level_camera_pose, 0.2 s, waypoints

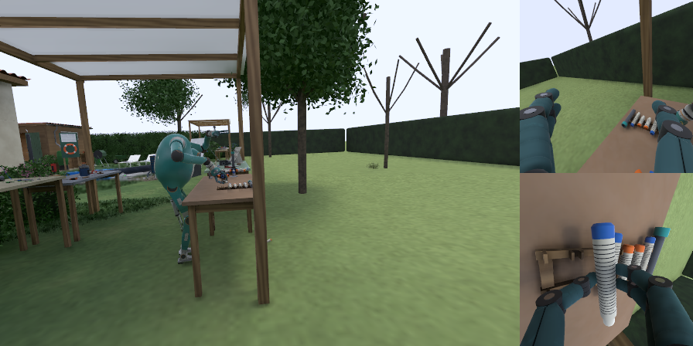R -330 343 2181, 62 78 6, 74 -61 30, 20, tips 0 -19 144, 12 18 146, -12 18 146. L -382 -90 2602, 75 7 -66, -65 25 -71, 126, tips 0 75 145, 12 -74 147, -12 -74 147. Base. Camera 1172, -1 13 99, 100 4 0
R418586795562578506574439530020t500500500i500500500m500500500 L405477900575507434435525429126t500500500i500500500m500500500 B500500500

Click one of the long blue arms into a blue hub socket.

R418584798565575507563441551005t500534481i500473488m500474488
